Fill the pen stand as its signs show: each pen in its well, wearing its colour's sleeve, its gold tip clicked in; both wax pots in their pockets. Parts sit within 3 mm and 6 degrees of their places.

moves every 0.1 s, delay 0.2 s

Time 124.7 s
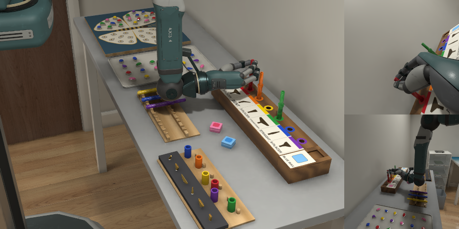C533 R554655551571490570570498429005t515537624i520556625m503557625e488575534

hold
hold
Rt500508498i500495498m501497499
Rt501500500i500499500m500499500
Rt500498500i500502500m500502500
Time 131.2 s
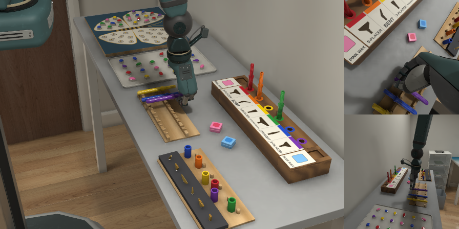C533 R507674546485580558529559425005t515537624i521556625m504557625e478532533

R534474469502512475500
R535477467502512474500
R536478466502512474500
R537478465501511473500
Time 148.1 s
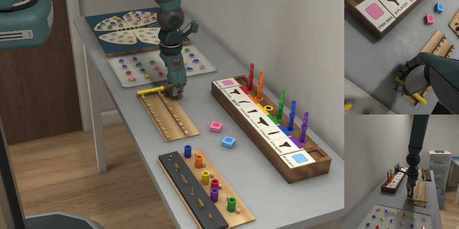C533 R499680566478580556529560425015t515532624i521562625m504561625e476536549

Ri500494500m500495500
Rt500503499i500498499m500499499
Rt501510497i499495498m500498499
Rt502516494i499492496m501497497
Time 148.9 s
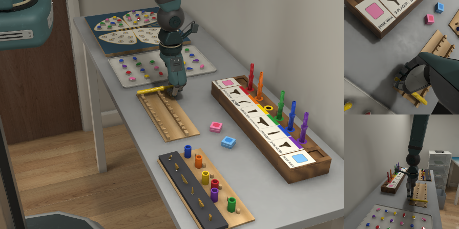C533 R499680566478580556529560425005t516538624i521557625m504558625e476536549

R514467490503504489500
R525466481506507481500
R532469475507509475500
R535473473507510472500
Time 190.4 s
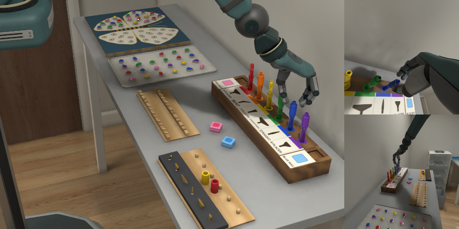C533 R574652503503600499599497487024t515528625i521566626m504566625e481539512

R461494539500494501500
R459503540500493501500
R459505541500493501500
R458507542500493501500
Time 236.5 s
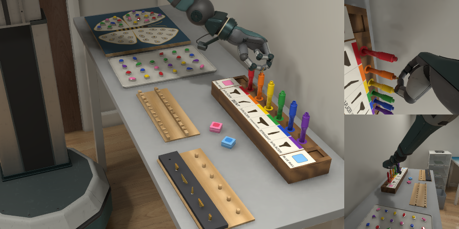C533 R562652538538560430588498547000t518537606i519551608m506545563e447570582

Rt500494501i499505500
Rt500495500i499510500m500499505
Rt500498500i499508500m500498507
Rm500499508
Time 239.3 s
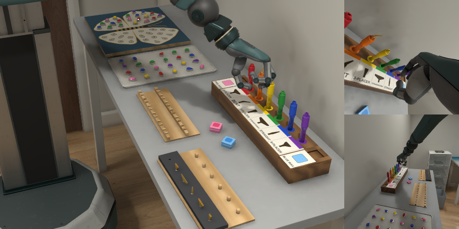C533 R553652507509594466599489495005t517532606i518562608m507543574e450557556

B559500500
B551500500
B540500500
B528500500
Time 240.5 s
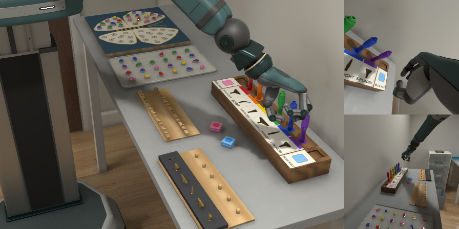C533 R566652474509594467599489495005t517532606i518562608m507543574e464557519

R462516481500505500500
R457518479500506500500
R456518480500506500500
R455518480500506500500
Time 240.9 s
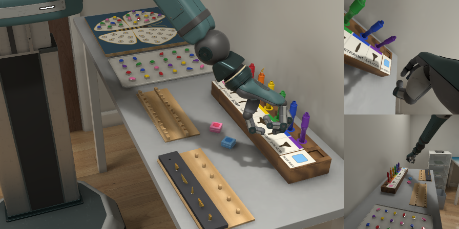C533 R552658468507594466599489489005t517532606i518562608m507543574e462552516

R456518479500507500500
R456518478500507501500
R456518479500507501500
R456518479500507500500
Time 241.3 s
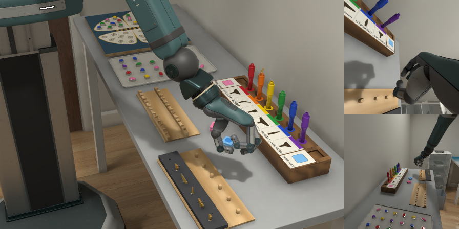C533 R534665460504594465597488480005t517532606i518562608m507543574e457549510

R458517480500507500500
R466514483500506501500
R476510487500504501500
R487506493500502500500
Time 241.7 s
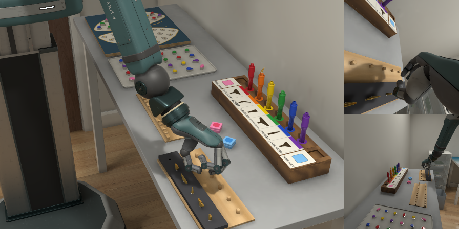C533 R517673451501594465595488471005t517532606i518562608m507543574e453550503

R495502497500501500500
hold
hold
R500508500
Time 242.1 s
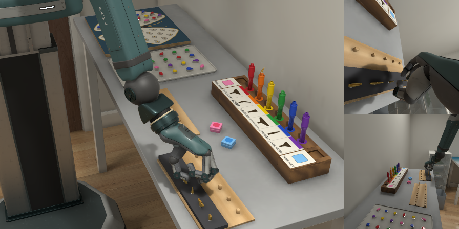C533 R512675449499594466594489468005t517532606i518562608m507543574e451551501

R500516500
R500519500
R500515500
R500509500
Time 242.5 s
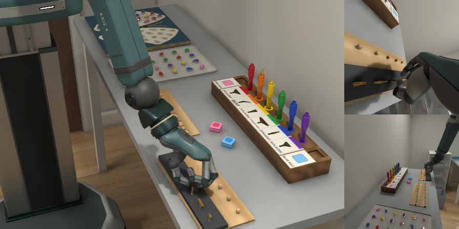C533 R512679449499594466594489468005t517532606i518562608m507543574e451553500

hold
hold
hold
Rt500505500i500495500
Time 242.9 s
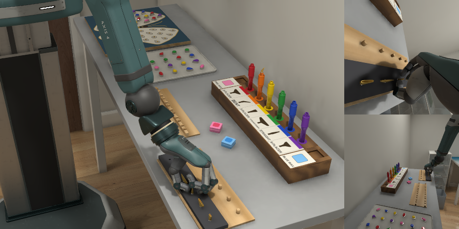C533 R512682449499594466594489468005t517532606i518562608m507543574e452557500

hold
R500499500i501495500
Ri501494500
Ri501494499
Rt500497500i500499499
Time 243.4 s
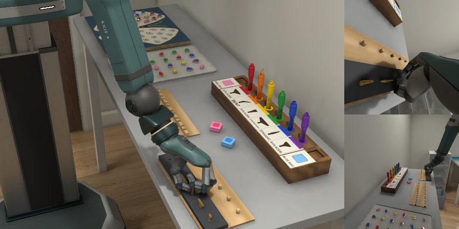C533 R512682449499594466594489468000t518537606i519557608m507543574e452557500

Rt500500499i500498499m500500499
Ri500498498m500500497
Ri500498499
Rm500500497
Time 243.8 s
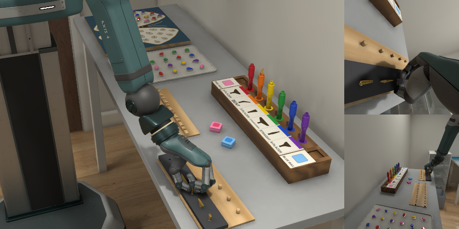C533 R512682449499594466594489468000t517536606i519553607m507543574e452557500

Rt500501500m500500497
hold
R500499500t500502499m500500498
R500496500
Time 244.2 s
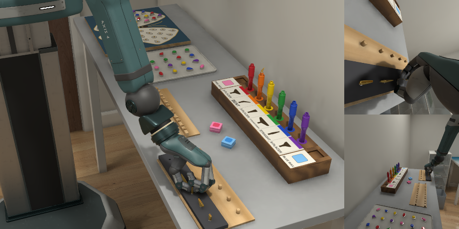C533 R512682449499594466594489468000t517537606i519552607m507543569e452557500

R500493500i500498500
R500490500
R499490500
Rm500501499
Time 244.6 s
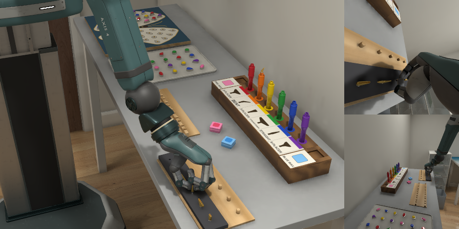C533 R512680449499594466594489468000t517537606i519552608m507543568e452556500

hold
hold
hold
R504490504500499500500
R509480509499497500500
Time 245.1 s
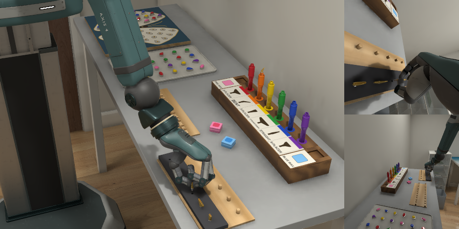C533 R512678449499594466594489468000t517537606i519552608m507544567e451553500

R521477519499494500500
R531480528499491501500
R537482533498490501500
R538482534498490500500
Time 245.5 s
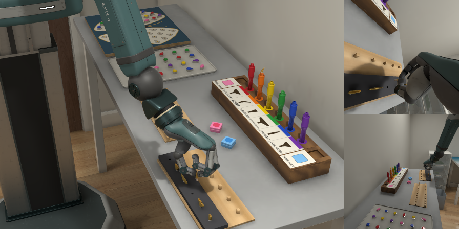C533 R518671454501593465596489474000t517537606i519552608m507544567e453547505

R538482535498490500500
R539483536498490500500
R540483536498490500500
R540483535498490500500
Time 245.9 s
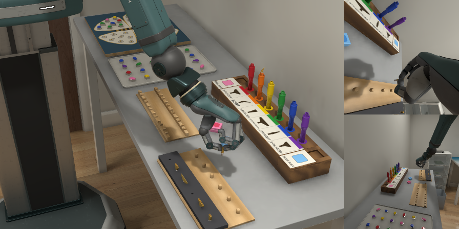C533 R531664466505593462598489486000t517537606i519552608m507544567e457545512

R539483534498490500500
R539484534498491500500
R540485534498491500500
R542486533498491500500
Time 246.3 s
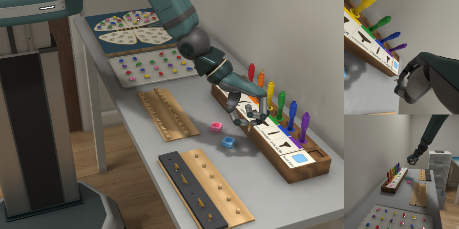C533 R548657480510591461599489501000t517537606i519552608m507544567e461544520

R542487531498492499500
R541489529498493499500
R534492523499494499500
R526496516499496500500
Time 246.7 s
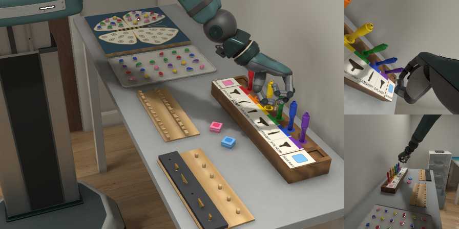C533 R567651495516590460598489515000t517537606i519552608m507544567e466550529

R514498508
R505499504500499499500
hold
hold
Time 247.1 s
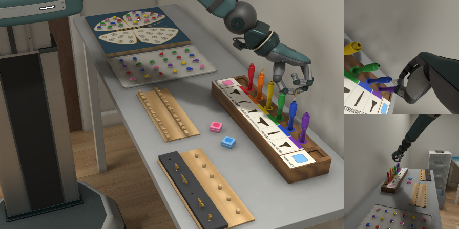C533 R576649500518590460597490520000t517537606i519552608m507544567e468554531

R500500501499499500500
R500501501498498500500
R500503501t501502500i501497498m500499501
R499505500
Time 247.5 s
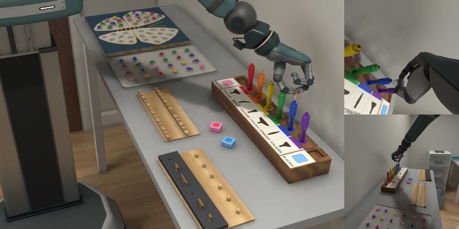C533 R576649501519589459597489521000t517537606i519552608m507544567e468554532

R500505500
R500503500
R500503500
R500503500
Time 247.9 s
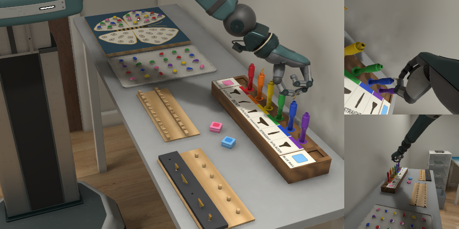C533 R576651501519589458597489522000t518537606i520551607m507543568e468555532

hold
hold
R499500500
hold
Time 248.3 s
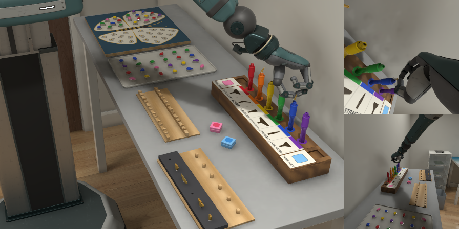C533 R576652501519589458597489522000t518537607i520551607m507543568e469556532

hold
R500501500
R500502500
R500503500
R500503500
R499504500
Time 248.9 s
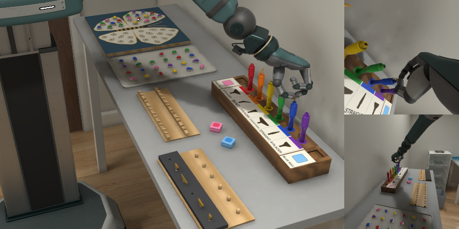C533 R576653501519589458597489522000t518537607i520551607m507543568e469557532

Rt500503499m500501499
R499502500
R500502500i500498500m500500498
Rt500503498m500500498
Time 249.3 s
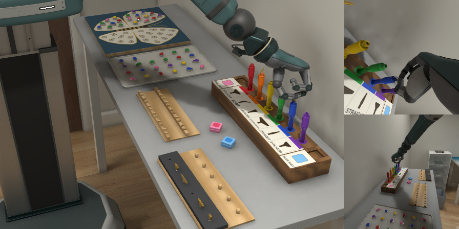C533 R576654501520589458597489522000t518538606i520550606m507544568e469557532

hold
R499500500t500504498
R499499499i500498499
Ri500497499
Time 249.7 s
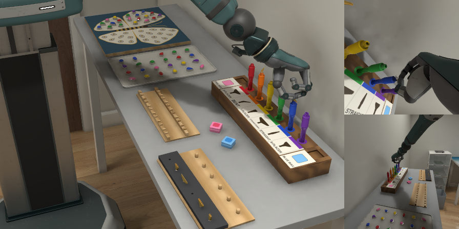C533 R576653501519589458597489522000t517538606i520550607m507544566e469557532

R500499499t501504498
R500499500t501505498i501496498m500500499
Rm500501498
Rt501505498
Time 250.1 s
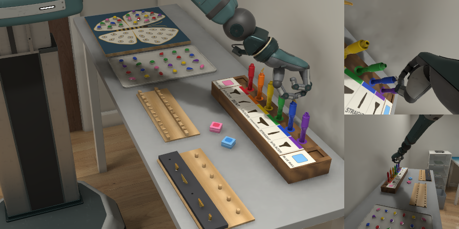C533 R576653501519589458597489522000t517539606i519550607m507544566e469557532

Rm500501498
hold
Rt501503499i500499499m500500498
R500499500t500501499m500499501
R500498500i500500499m500499503
R500497500m500499504
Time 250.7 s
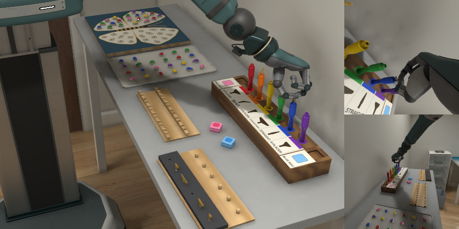C533 R576653501519589458597489522000t518539606i520550607m507545562e469557532

R499496500i500499500m500500503
R499495500m500500502
R500493500
R500493500m500500501
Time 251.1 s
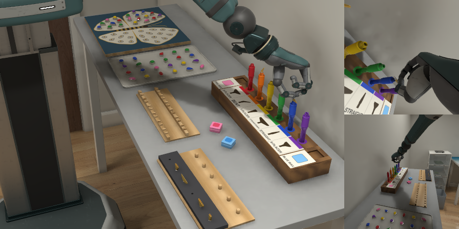C533 R576652501519589458597489522000t517539606i520551607m507544566e469556532

R500495500
hold
hold
R499493501502502501500
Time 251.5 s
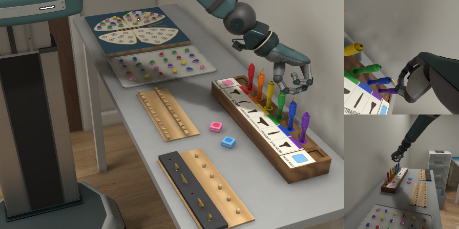C533 R576650501519589458597489522000t517539606i520551607m507544568e468554532

R499486503506504502500t500500499i500501500m499499501
R498487506510507504500t500497500i499506500m499499504
R498493508513510505500t500494501i499510501m500500506
R498497508514512506500t500494501i498510501m500500502
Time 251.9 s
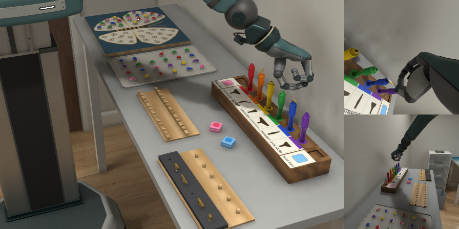C533 R576646502516591462598490518000t517538606i520551607m506544568e468552532

R498498508514512507500i499506500m500500502
R498498507511510506500m500500502
R499498505508507504500
R499499503504504502500
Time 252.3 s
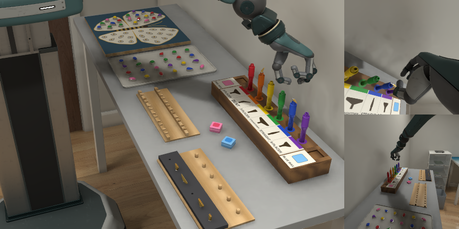C533 R574645506503598479600497501005t517532606i518562608m506543573e468553533

hold
hold
hold
B504500500
B516500500
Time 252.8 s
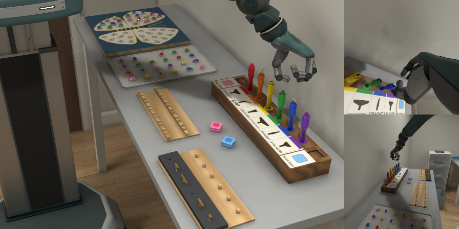C533 R574645508499599484600500496006t517532606i518562608m506543574e468554533

B533500500
B546500500
B552500500
B548500500
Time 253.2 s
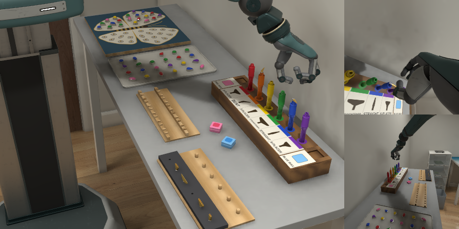C533 R577645500499599484600500496006t517532606i518562608m506543574e472554522

B537500500
B521500500
hold
hold
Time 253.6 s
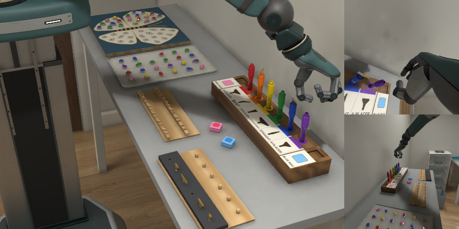C533 R583645483499599484600500496006t517532606i518562608m506543574e477554509

hold
hold
hold
R500500500
